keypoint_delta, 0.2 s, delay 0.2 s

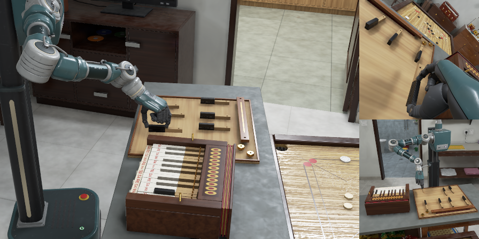R -57 871 1518, 5 100 0, 99 -5 -11, 35, tips 15 12 124, 20 80 125, 6 43 74, -10 40 66, -21 39 60. Base. Camera 960, 1 49 87, 100 -2 0

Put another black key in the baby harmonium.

R503420477516499502486500504t502511499i501487498m500500499r500500500l500500500 B500500500
